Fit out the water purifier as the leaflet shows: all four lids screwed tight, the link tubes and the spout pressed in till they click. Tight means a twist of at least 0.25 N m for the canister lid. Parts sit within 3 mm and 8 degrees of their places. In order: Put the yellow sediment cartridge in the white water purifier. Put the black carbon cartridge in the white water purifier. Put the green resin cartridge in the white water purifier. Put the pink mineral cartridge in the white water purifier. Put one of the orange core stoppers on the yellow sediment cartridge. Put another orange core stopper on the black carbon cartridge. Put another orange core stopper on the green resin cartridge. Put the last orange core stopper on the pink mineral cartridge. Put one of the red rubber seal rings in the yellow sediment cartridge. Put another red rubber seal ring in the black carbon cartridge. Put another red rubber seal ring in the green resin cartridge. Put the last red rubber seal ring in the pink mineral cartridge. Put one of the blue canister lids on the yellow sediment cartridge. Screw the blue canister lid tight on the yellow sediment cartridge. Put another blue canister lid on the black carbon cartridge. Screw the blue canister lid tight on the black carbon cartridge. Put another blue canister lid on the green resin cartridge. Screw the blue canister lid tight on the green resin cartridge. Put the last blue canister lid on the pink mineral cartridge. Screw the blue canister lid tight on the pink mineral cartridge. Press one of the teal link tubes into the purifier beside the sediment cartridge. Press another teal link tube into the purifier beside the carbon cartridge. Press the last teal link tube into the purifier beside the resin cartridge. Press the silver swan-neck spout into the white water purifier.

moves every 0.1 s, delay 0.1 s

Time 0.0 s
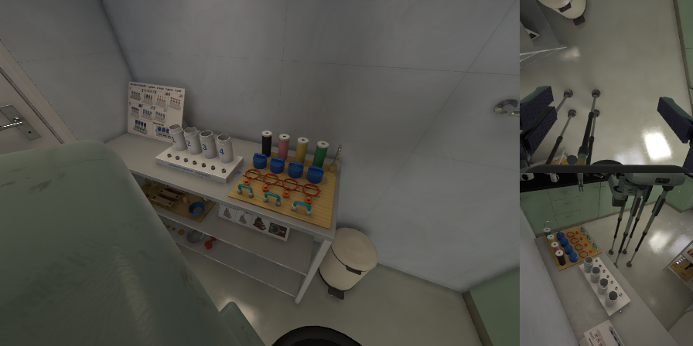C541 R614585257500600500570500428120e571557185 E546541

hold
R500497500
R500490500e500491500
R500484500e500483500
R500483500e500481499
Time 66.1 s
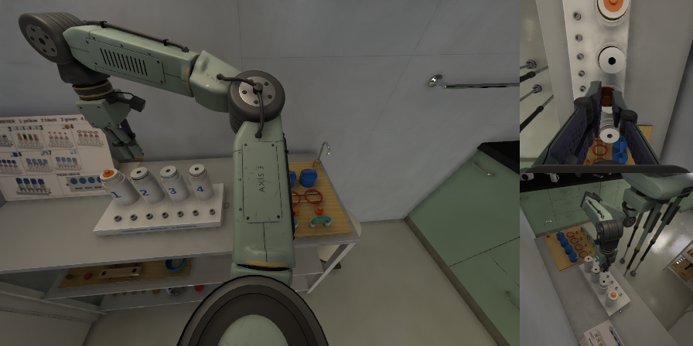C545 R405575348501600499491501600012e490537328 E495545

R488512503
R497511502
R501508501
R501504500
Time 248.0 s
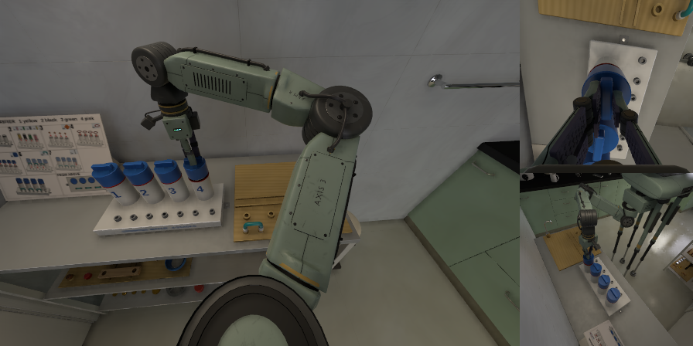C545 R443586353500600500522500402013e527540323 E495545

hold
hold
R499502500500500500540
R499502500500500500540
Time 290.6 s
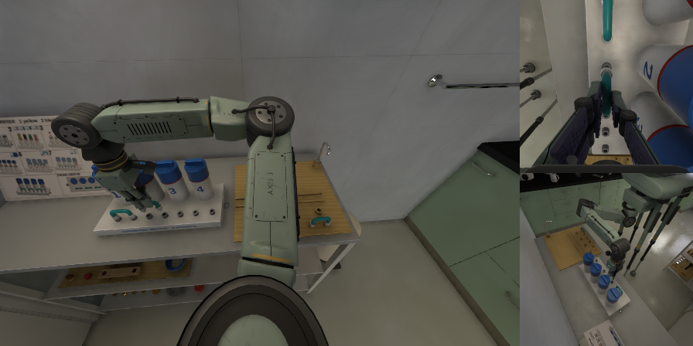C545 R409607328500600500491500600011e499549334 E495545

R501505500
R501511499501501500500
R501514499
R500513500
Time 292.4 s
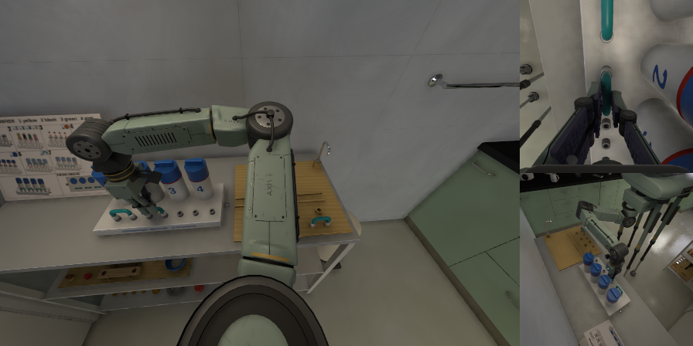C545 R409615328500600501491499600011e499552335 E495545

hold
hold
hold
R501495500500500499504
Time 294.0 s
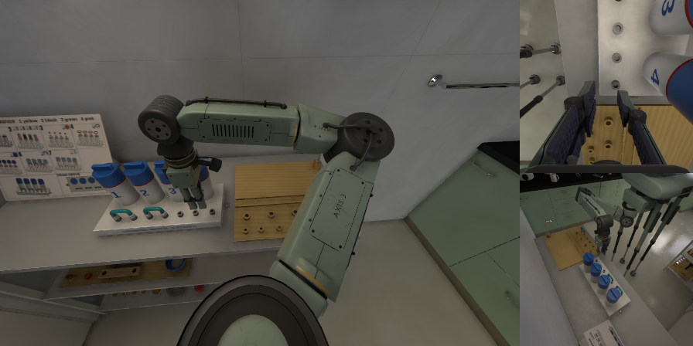C545 R453602327500600501491499600028e543552319 E495545

R555499498e544515462
R554499498e540506455
R554499498e537498448
R555499498e533504448
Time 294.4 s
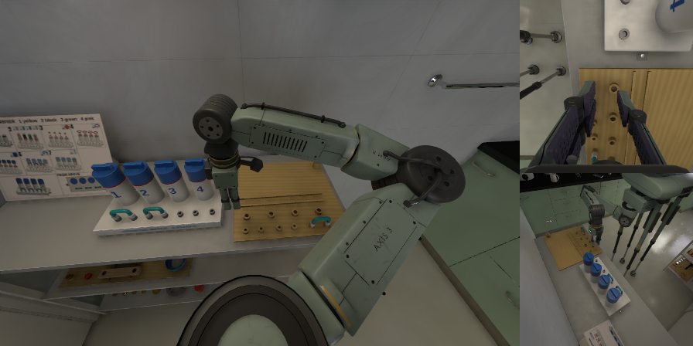C545 R478601326499600501491499600028e563557301 E495545

R555499498e528501445
R554499498e522499445
R555499498e517494442
R555499498e511496447
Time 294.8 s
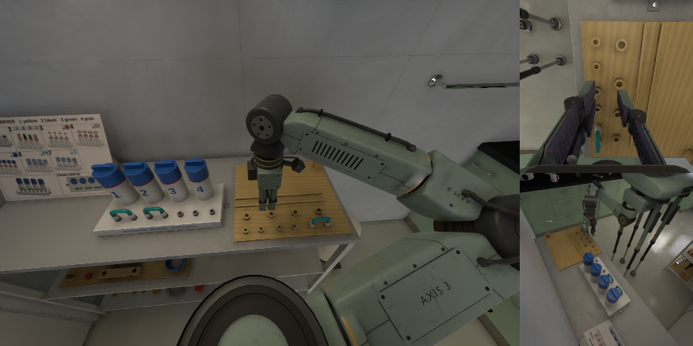C545 R502601325500600500491500600028e576558276 E495545

R556499498e507493447
R554499499e504498456
R553500499e503505464
R546505498e500499468
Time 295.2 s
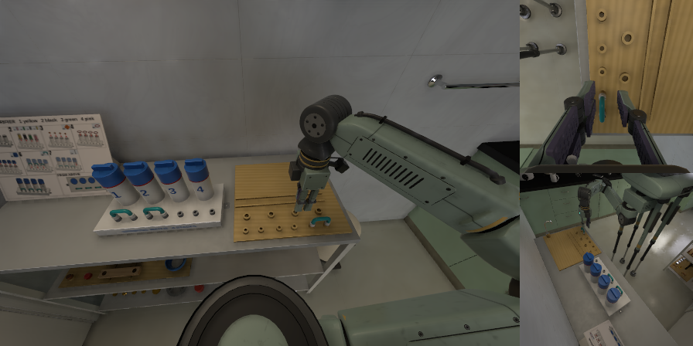C545 R526601324500600500491500600028e580557253 E495545

R536512499e499498476
R522516499e500504487
R509515500e501507495
R501511501e501505500
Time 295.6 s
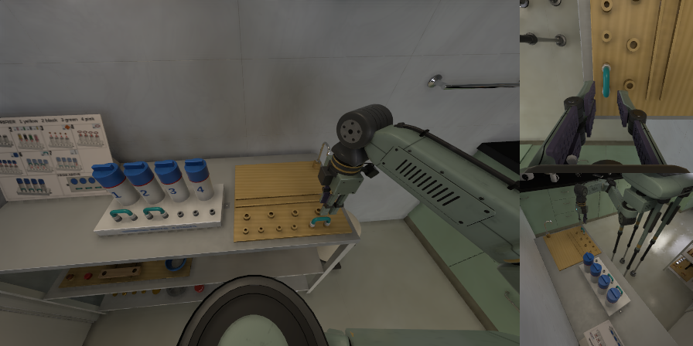C545 R542605324500600500491500600028e580558243 E495545

R500506501
R500502500
hold
hold
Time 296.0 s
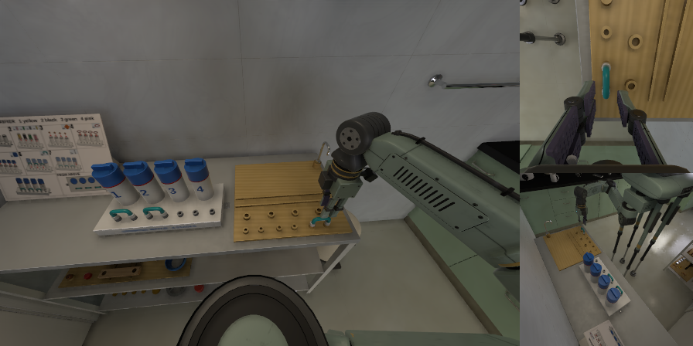C545 R543608324500600500491500600028e581560242 E495545

R501506500
R501513500
R502518500
R502520500
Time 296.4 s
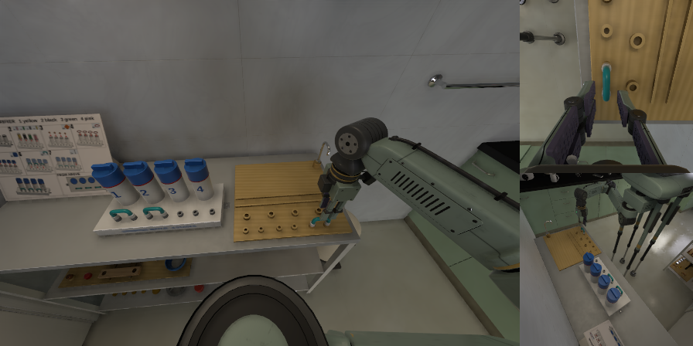C545 R543611324500600500491500600028e581561242 E495545

R501520500e501507499
R500517500
R500512500
R500507500
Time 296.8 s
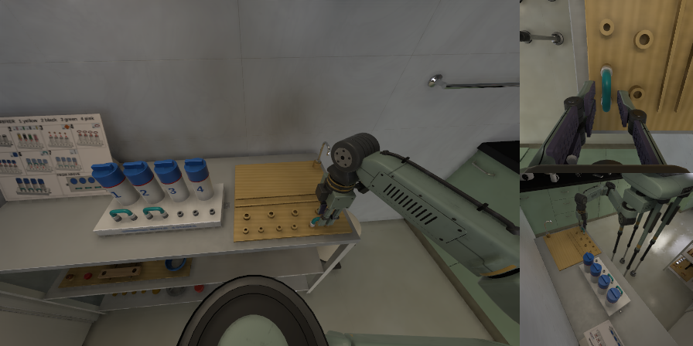C545 R544619324500600500491500600028e582565242 E495545

R500504500
hold
hold
R500500500500500500472
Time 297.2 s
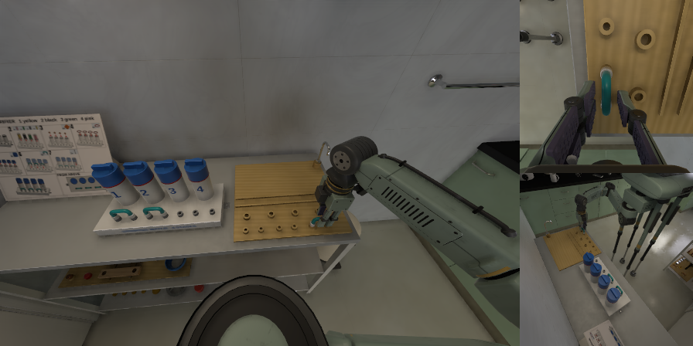C545 R544621324500600500491500600028e582566242 E495545

hold
hold
hold
hold
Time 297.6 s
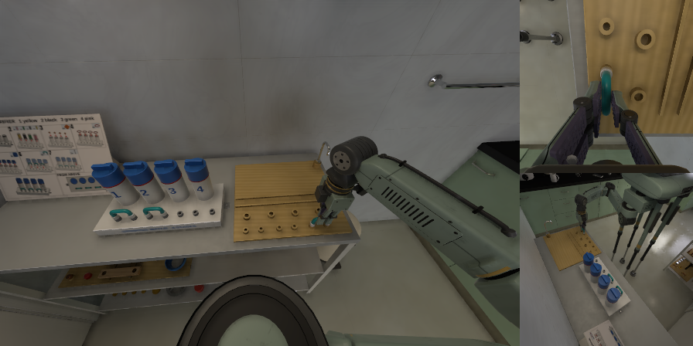C545 R544621324500600500491500600012e582566242 E495545

hold
hold
hold
hold
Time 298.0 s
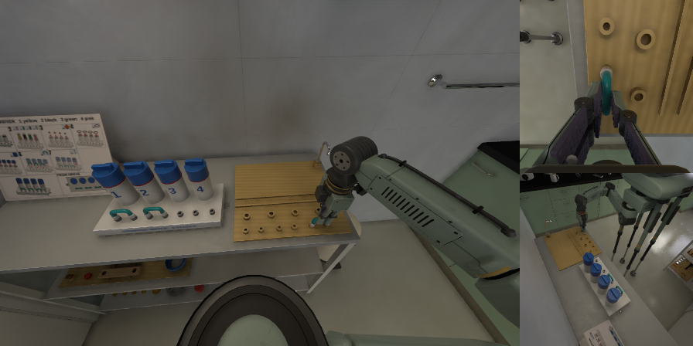C545 R544621324500600500491500600011e582566242 E495545

hold
R500494500
R500487500
R500479500
R497474500e497485502
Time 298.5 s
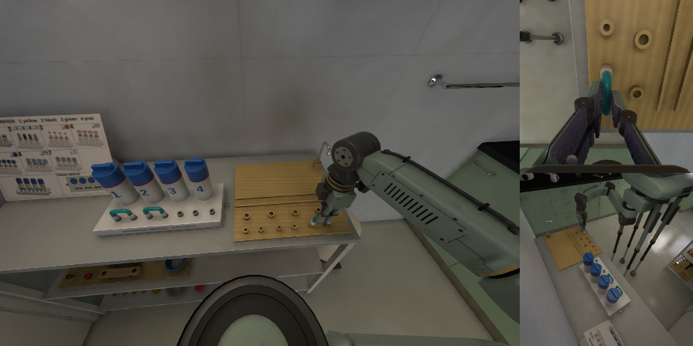C545 R544617324500600500491500600011e582565242 E495545

R484473501e497482509
R470475502e496479517
R458482503e496481525
R450489503e494482532
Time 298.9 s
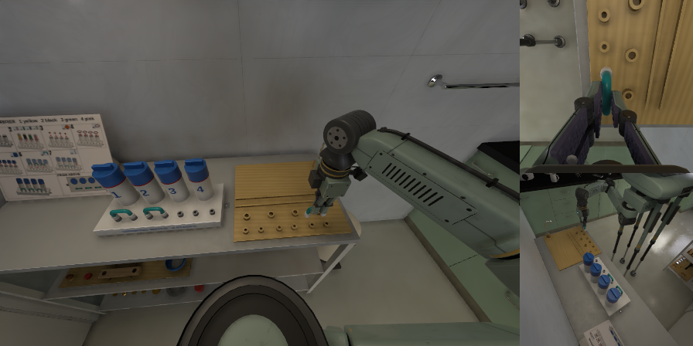C545 R534606324501600500492500600011e580558246 E495545

R446494503e492482537
R446496504e490483539
R445496504
R446497504e488497550
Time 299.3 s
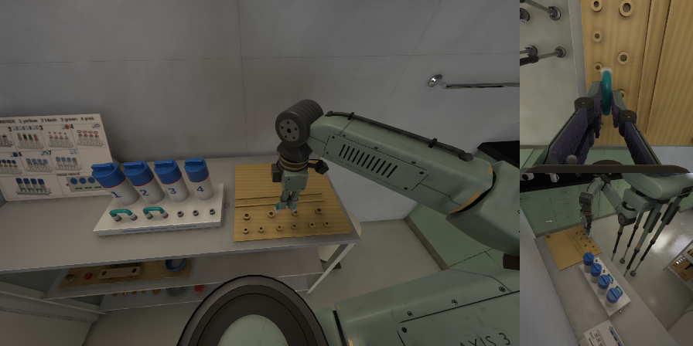C545 R511603326501600500491500600011e577549262 E495545

R446497504e485501554
R446497504e480505557
R445497503
R444497503e468499553
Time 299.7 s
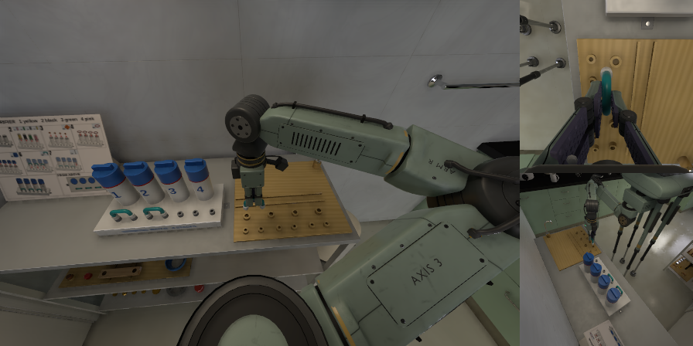C545 R486602327501600500491500600011e569548285 E495545

R446496504e464502551
R446496504e460499547
R447497504e457504545
R447497504
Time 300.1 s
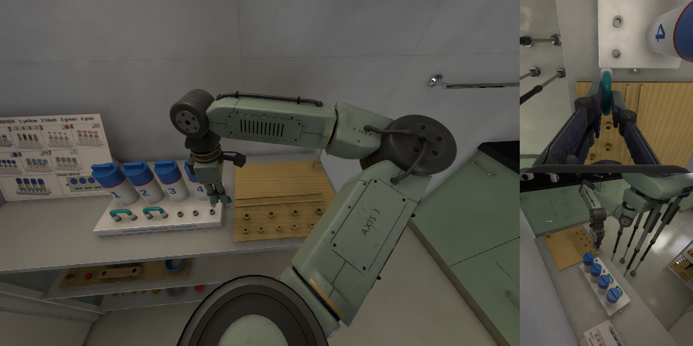C545 R462600329501600500491500600011e552547308 E495545

R446499504
R450502504e454503529
R459508503e462515526
R471514502
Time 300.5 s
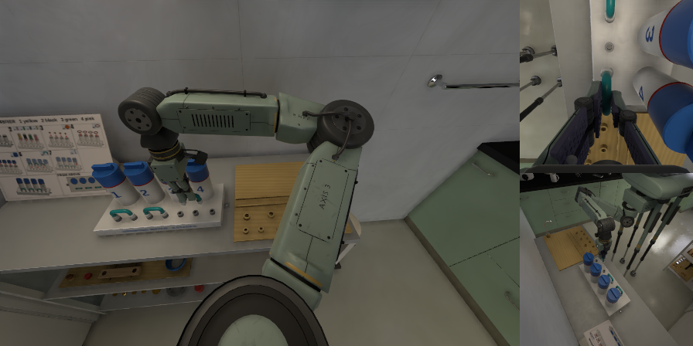C545 R442600330501600500491500600011e531547324 E495545

R486515502
R496512501
R500508500
hold
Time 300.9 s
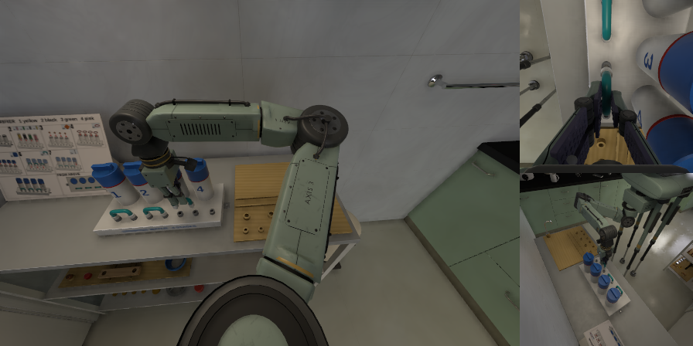C545 R434606331500600500491500600011e524552329 E495545

hold
hold
R501506500
R501512500500499500500
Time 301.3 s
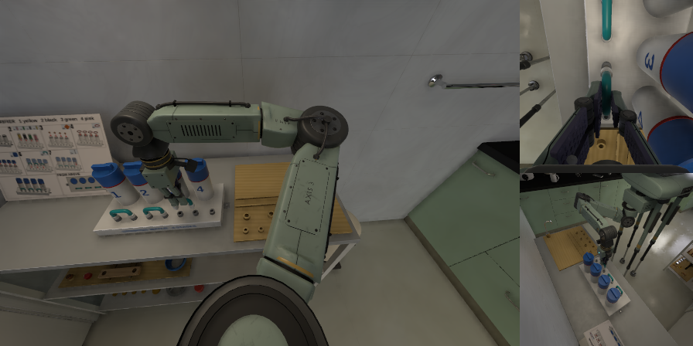C545 R434607331500600500491500600011e524552329 E495545

R500514500
R500513500
R500512500
R500511500e501501500
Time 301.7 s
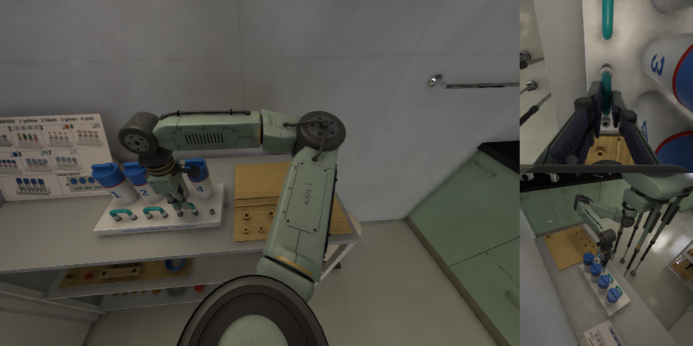C545 R434613331500600500491500600011e524555330 E495545

R500508500
R500505500
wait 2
R500501500
R500499500
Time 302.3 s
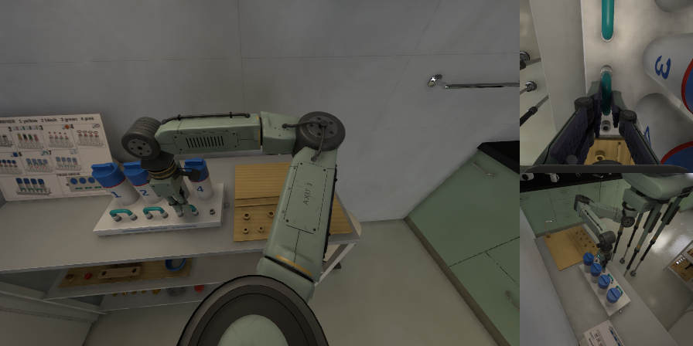C545 R434615331500600500491500600011e524556330 E495545

hold
hold
R500498500500500500514
R500498500500500500513
hold
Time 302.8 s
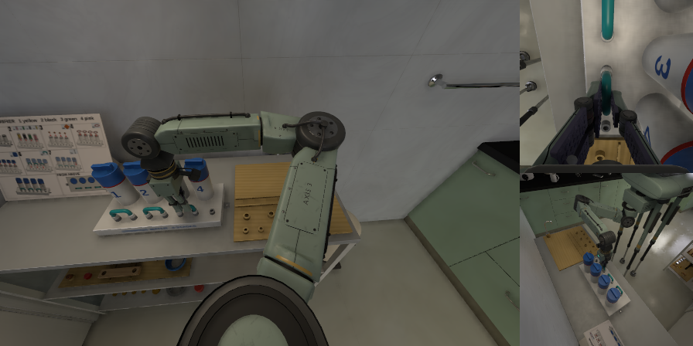C545 R434615330500600500491500600011e524556330 E495545

hold
hold
hold
R500495500
R500486500
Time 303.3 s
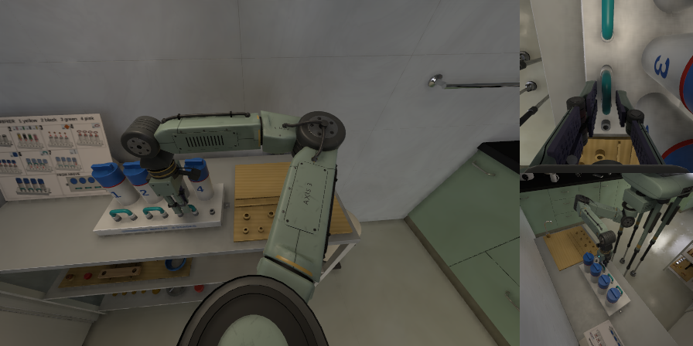C545 R434615331500600500491500600024e524555330 E495545

R500473499
R501461498e499481494
R500457496e498478493
R500460493
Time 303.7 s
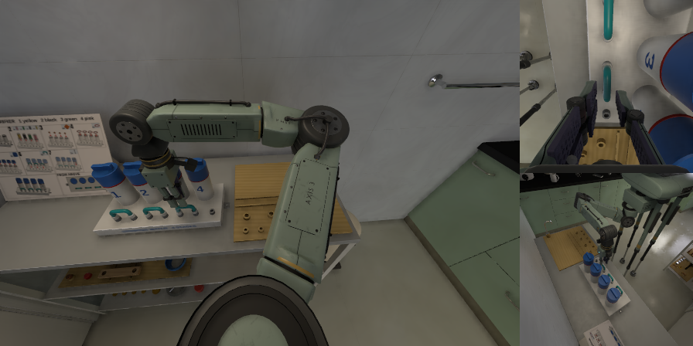C545 R434606330500600500491500600024e524550328 E495545

R501469492
R501479494
R500488496
hold
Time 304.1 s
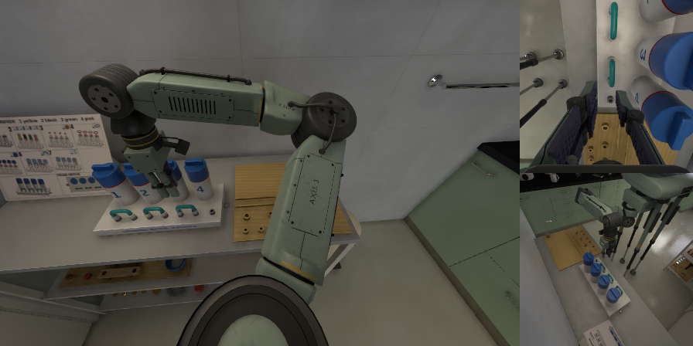C545 R434590327500600500491500600024e523545326 E495545

R500500500
hold
R500500500
B500498500
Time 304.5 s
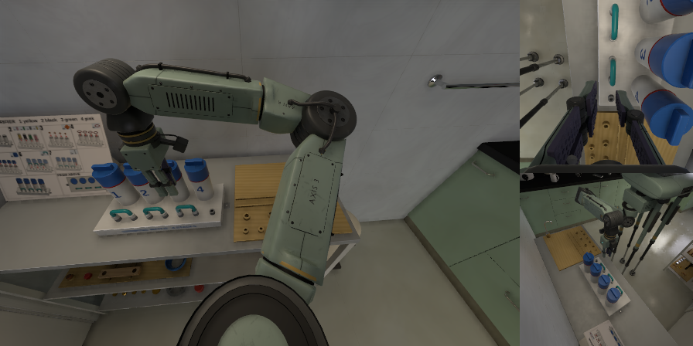C545 R434588327500600500491500600024e523544326 E495545

B500493500
B501487500
B501480500
B502474500
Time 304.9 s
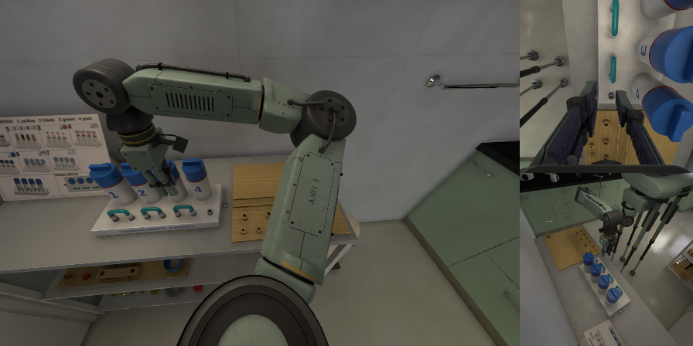C545 R434588327500600500491500600024e523544326 E495545

B502468500
B502464500
B502462500
B503461500
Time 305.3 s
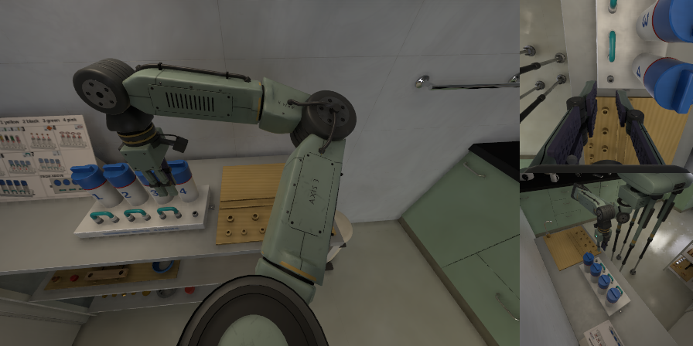C545 R434588327500600500491500600024e523544326 E495545

B503462500
B503462500
B502464500
B502468501
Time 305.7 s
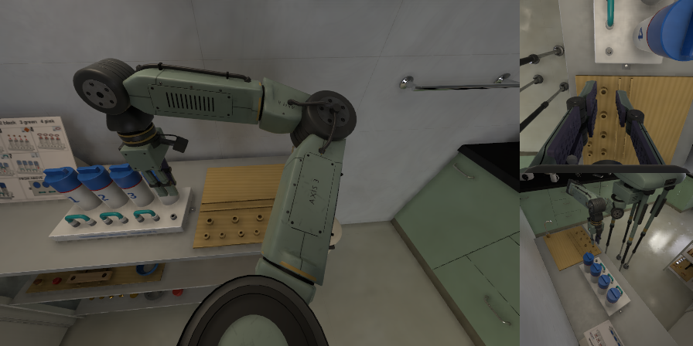C545 R434588327500600500491500600024e525544327 E495545

B502472501
B502478500
B501485500
B500492500
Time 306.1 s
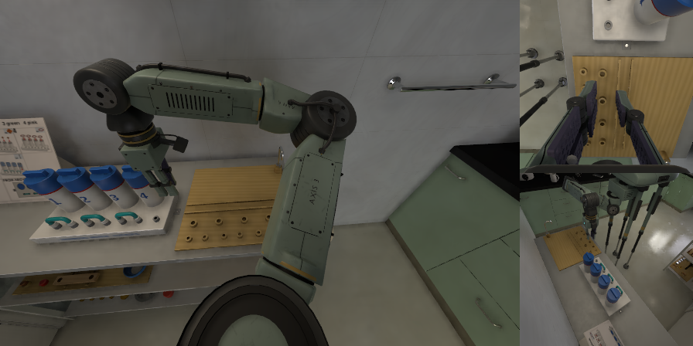C545 R434588327500600500491500600024e523544326 E495545

hold
hold
hold
hold
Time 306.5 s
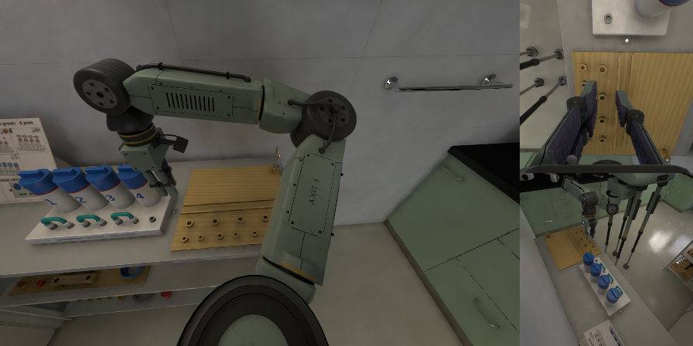C545 R434588327500600500491500600024e523544326 E495545

hold
R501492501500499500504
R504483503500498500500
R515480512500494500500
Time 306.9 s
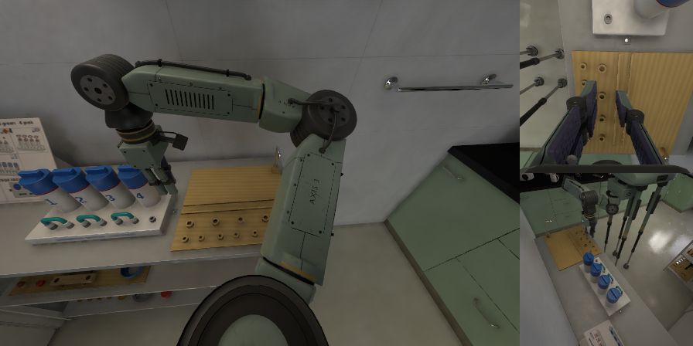C545 R435585327500600500489500599026e523544326 E495545

R527482521500489500500
R535489528500484500500e525514495
R540496531500480500500e529508489
R542499532500477499500e530503485
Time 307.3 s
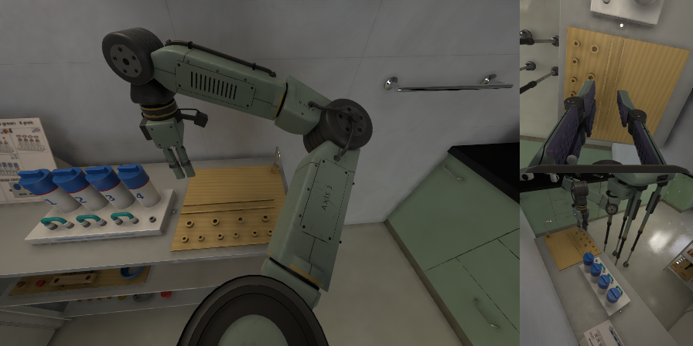C545 R445579335500600500474500597028e530547324 E495545

R541500532500475499500e527498482
R542501533500472500500e524502484
R541501533501472500500e521501485
R541502533501471499500e518503488
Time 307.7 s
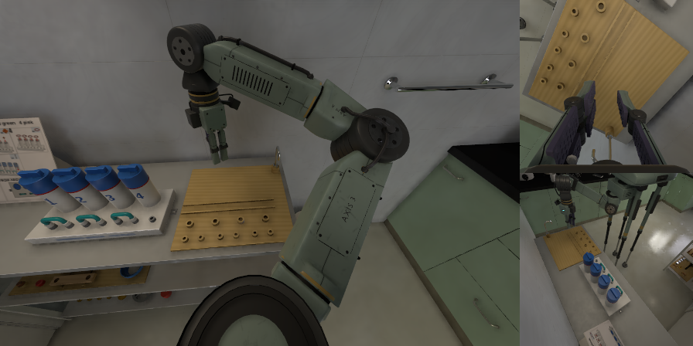C545 R466579351499600499436500577028e542548317 E495545

R541501532500471499500e515500488
R542501532500471500500e512499489
R541501532501472500500e510497489
R540501532501474500500e507500494
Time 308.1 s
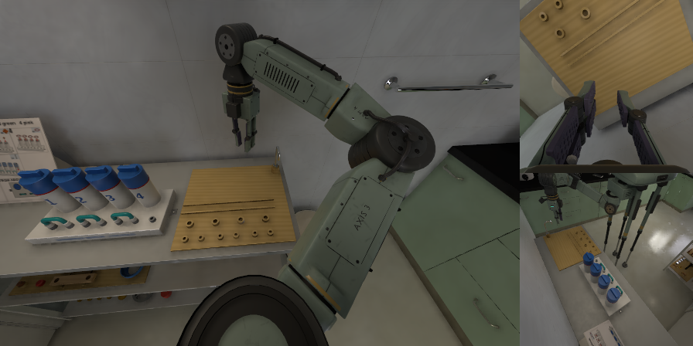C545 R482580364499600499412500547028e549549312 E495545

R540502532501476499500e504506500
R540504532501478499500e502502499
R537507530500481500500e500497498
R531511525501485500500e500501501
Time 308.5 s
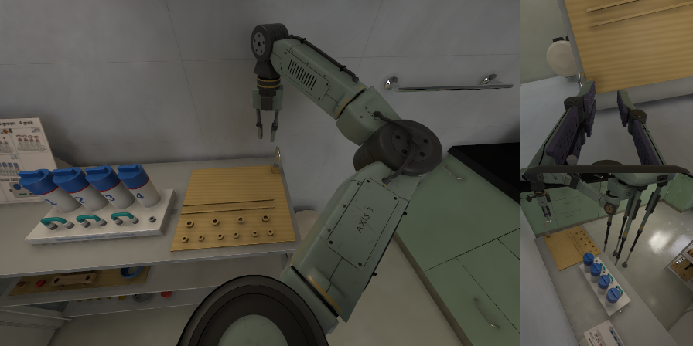C545 R500581378500600499401500512028e552550311 E495545

R522515518501490499500
R511515510501494499500
R503512504
R500507500
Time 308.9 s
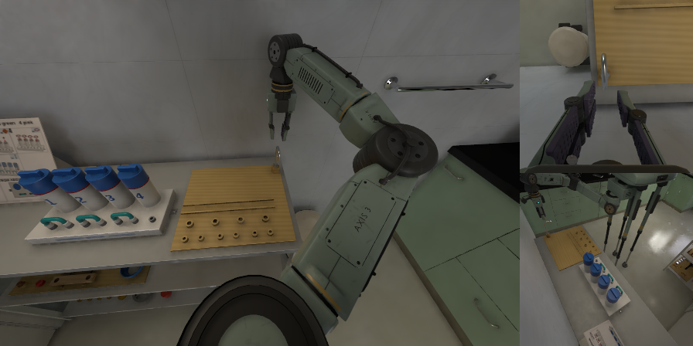C545 R510587386500600499400500495028e552552311 E495545

R499504500
hold
hold
hold
hold
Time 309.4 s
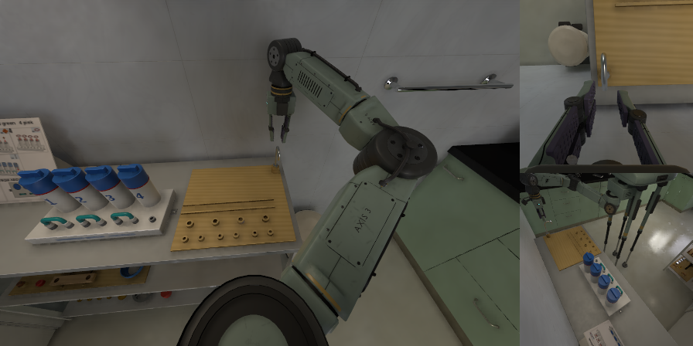C545 R510588386500600500400500495028e553553311 E495545

hold
R499500500
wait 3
R501506499500499500500
R502512498500498500500
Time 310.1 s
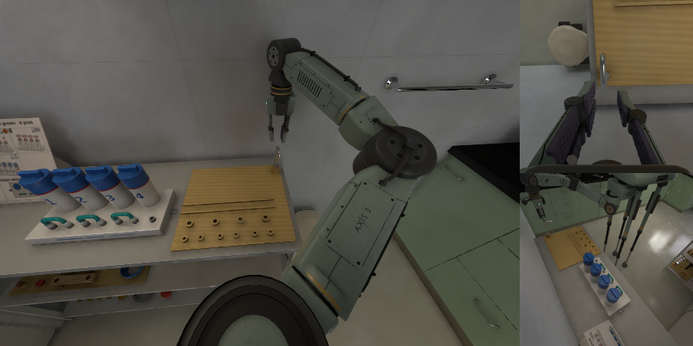C545 R510588386500600500400500495028e553553311 E495545

R502517497500498500500
R502520498500498500500e507508496
R502520499e506508497
R501517499e504507499
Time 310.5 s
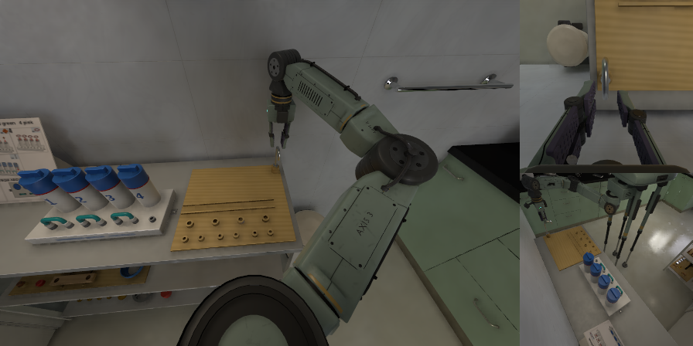C545 R511595385500600500400500492028e555557310 E495545

R500512500
R500507500
R500503500
hold
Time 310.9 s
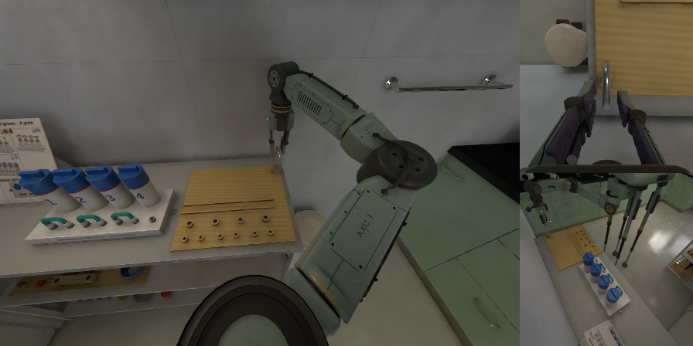C545 R511601385500600500400500491028e556560310 E495545

R500500500500500500472
hold
hold
hold
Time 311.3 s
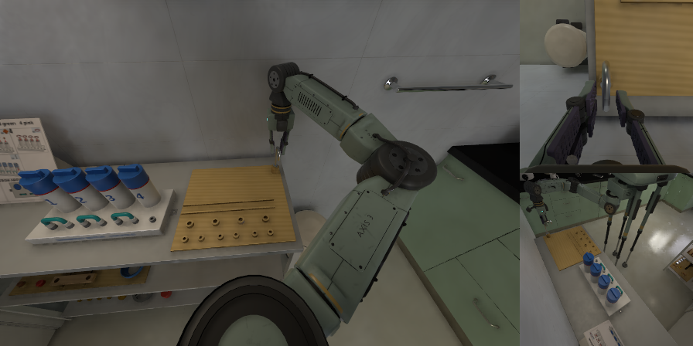C545 R511601385500600500400500491022e556560310 E495545

hold
hold
hold
hold
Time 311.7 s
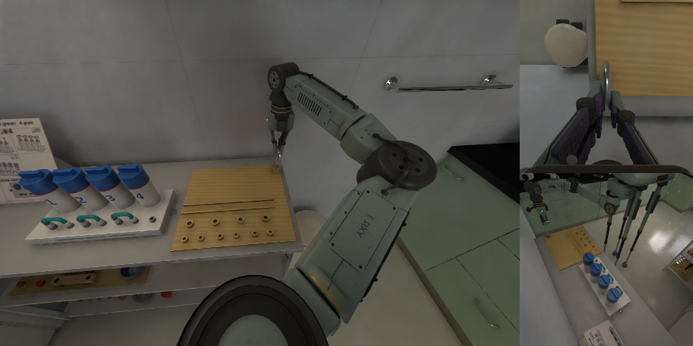C545 R511602385500600500400500492008e556560310 E495545

hold
hold
R500494500
R500488500
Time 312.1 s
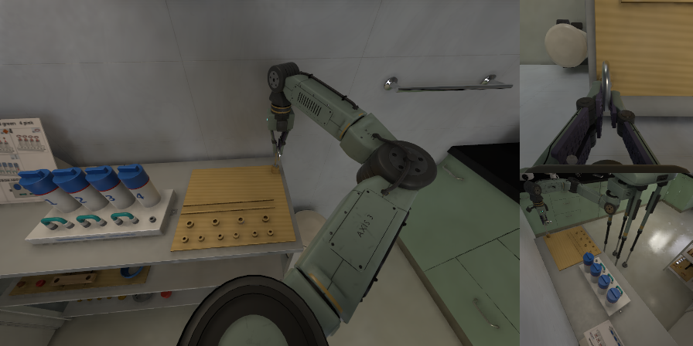C545 R511602385500600500400500492008e556560310 E495545

R500480500
R499474500
R496469498e493482499
R492468495e492480499
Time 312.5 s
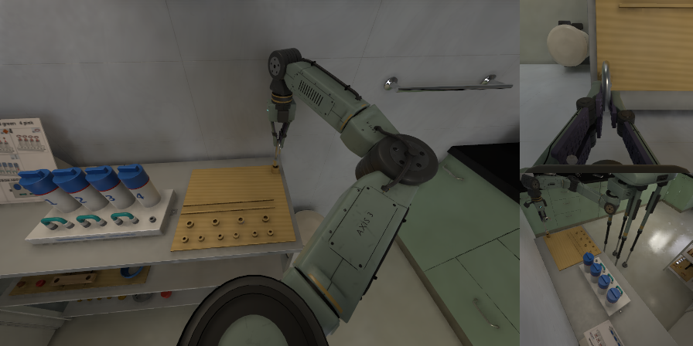C545 R511592385500600500400500492008e555556310 E495545

R479474487e493485500
R467482480e494489501
R459489475e493491502
R456495473e492492503
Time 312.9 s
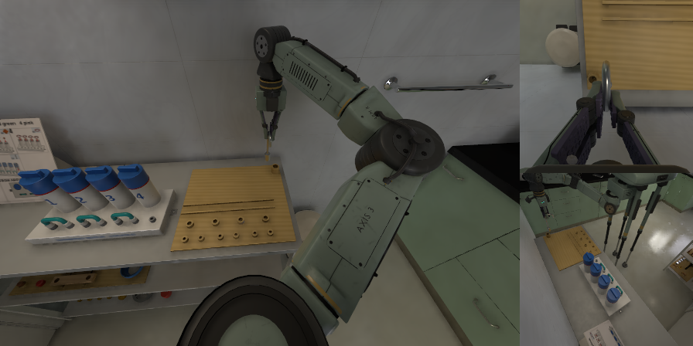C545 R500581379500600500400500491008e552549310 E495545

R454498473e491494505
R455500473e489494507
R455500472499500501500e487494508
R454499472e484493509
